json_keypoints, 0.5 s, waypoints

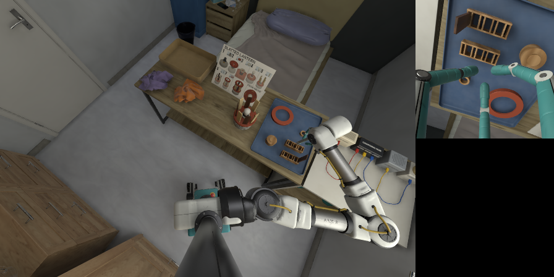R 323 -596 991, 14 -18 -97, 75 66 -1, 23, tips 0 -18 200, 16 9 199, -15 9 199. Base. Camera 71 -17 1834, 36 -3 -93, -10 -100 -1
{"arm": {"points": [306.5, -575.2, 1108.2, 307.1, -610.8, 991.6, 339.4, -582.1, 991.0], "thumb": [0.0, -18.1, 199.6], "index": [15.6, 9.1, 199.4], "middle": [-15.4, 8.9, 199.4]}, "base": [0.0, 0.0, 0.000]}

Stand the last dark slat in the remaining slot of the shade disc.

{"arm": {"points": [248.7, -635.7, 1068.7, 236.5, -653.8, 948.8, 261.1, -619.1, 948.6], "thumb": [0.0, -17.9, 199.5], "index": [15.6, 9.2, 199.3], "middle": [-15.5, 8.9, 199.4]}, "base": [0.0, 0.5, 0.000]}
